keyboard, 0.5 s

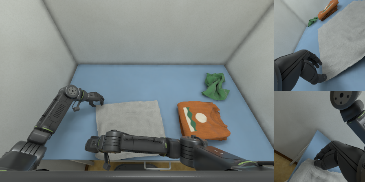R -201 645 105, -10 100 0, -99 -9 14, 0, tips 12 32 105, 18 42 105, 2 40 106, -11 38 102, -23 39 92. L -240 664 366, 0 100 0, -91 0 -42, 27, tips 13 -19 104, 18 -59 105, 3 -59 105, -11 -60 102, -23 -61 92. Base. Head 0 54. Camera 1499, 0 82 58, 100 0 0

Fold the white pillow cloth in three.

L> d1 f6 s2 k1 j1 x1
